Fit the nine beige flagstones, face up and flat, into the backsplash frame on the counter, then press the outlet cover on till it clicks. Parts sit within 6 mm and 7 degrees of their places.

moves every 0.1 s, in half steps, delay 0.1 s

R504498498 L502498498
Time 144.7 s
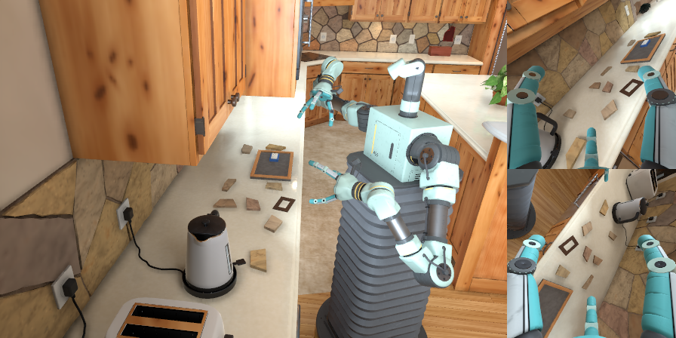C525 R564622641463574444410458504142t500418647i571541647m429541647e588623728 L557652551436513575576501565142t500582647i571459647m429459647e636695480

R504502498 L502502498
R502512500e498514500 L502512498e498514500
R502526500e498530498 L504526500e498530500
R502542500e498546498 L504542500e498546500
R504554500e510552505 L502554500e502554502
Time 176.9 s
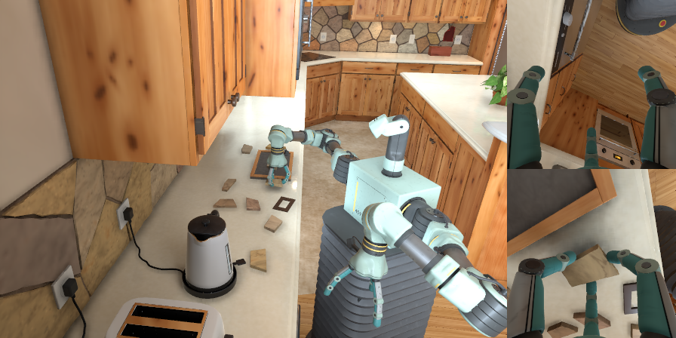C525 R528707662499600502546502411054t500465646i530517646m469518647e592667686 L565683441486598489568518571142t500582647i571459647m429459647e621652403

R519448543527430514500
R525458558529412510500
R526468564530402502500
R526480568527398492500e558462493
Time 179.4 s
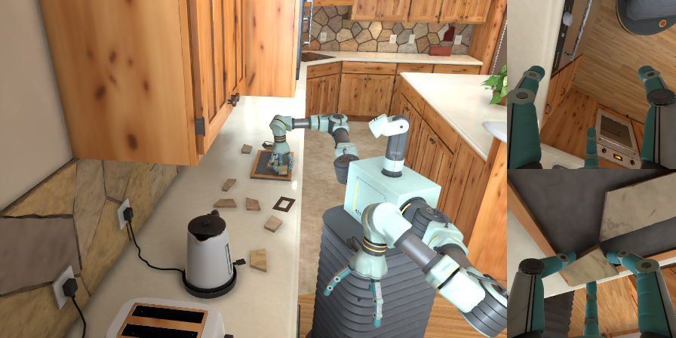C525 R538710694511599501584491553054t500465646i530517646m469518647e602648684 L565683441486598489568518571142t500582647i571459647m429459647e621652403

R502508500
R502508498
R502506498
R502504498
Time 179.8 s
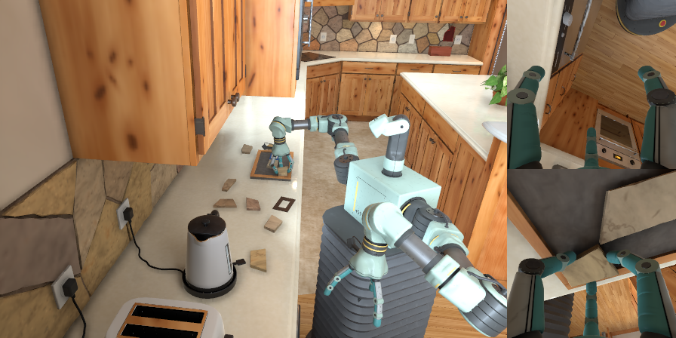C525 R538712694511599501585490552054t500465646i530517646m469518647e601649684 L565683441486598489568518571142t500582647i571459647m429459647e621652403

R502500498
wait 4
R502498498
hold
hold
Rt500504499i495498499m505496499
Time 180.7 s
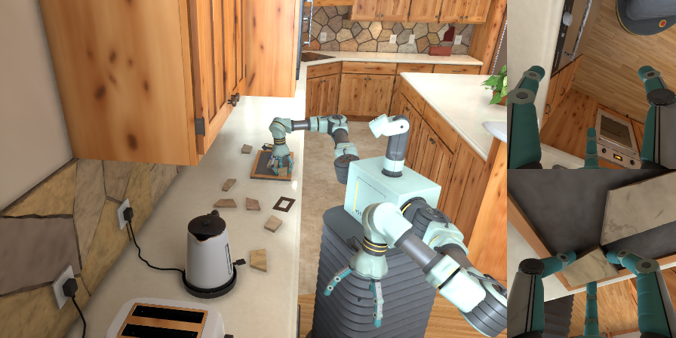C525 R538712694511599501585490552054t500465646i530517646m469518646e601649684 L565683441486598489568518571142t500582647i571459647m429459647e621652403

R502496498t500499500i499500500m500499500
R502494498t500498500i501501500m498501500
R502490498t500497500i502501500m498501500
R504472498t500497500i503502500m497502500
R502454498t500493500i508504500m494504500e500488498
R500452492500498502500t500485500i514508500m487508500
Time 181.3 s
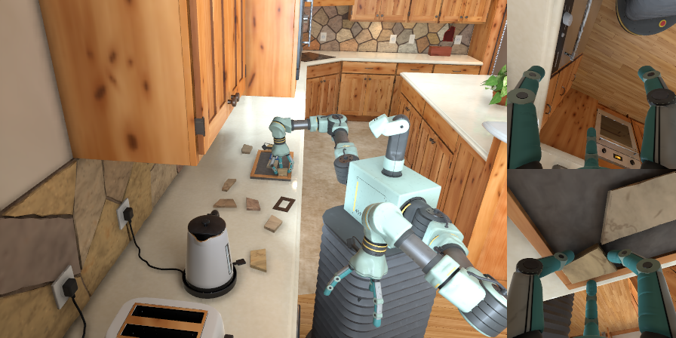C525 R538710694511599501585490552061t500461646i533518647m466519647e602647684 L565683441486598489568518571142t500582647i571459647m429459647e621652403

R495462484502498504500t500478500i520512500m481511500
R488474467506496508500t500474500i523514500m477513500
R481480451509494513500t500474501i524515500m476514500
R472480428511490519500t500480500i518511499m482510499
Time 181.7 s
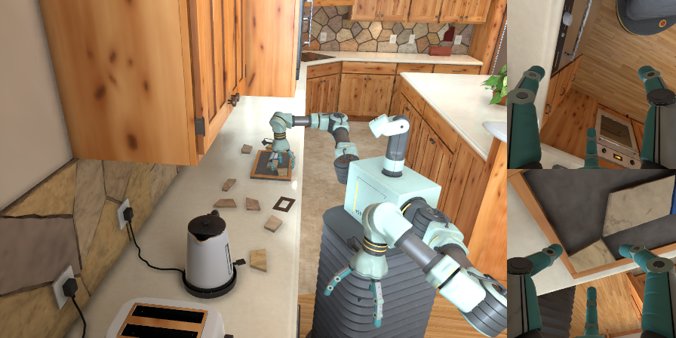C525 R536704690508600503584492553112t500435647i555532647m445532647e602647684 L565683441486598489568518571142t500582647i571459647m429459647e621652403

R463482408513488523500t500490500
R455482383514484527500t500496499e478530507
R450484365514482527500
R447484349510482527500i501500500
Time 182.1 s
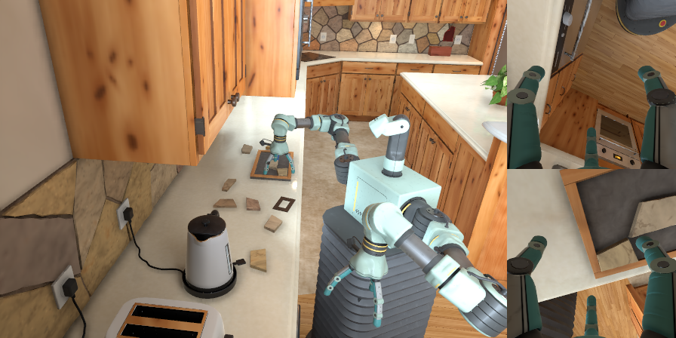C525 R528701670491599512579499561142t500420647i569540646m431540646e599651685 L566683441486598489568518571142t500582647i571459647m429459647e621652403

R447488341507482522500
R450490335499480514500e364528492
R452492333494480506500e337536478
R456492331490480499500
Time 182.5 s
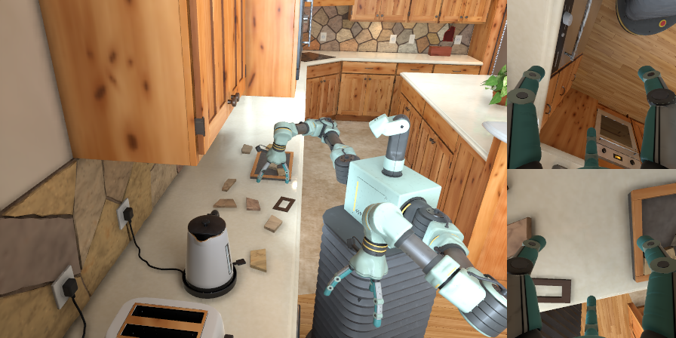C525 R518699642480597513571506570142t500420646i570540646m431540646e577656684 L565683441486598489568518571142t500582647i571459647m429459647e621652403

R458494331488480497500
R464496330488480497500
R468496328490480499500
R472496326490480501500
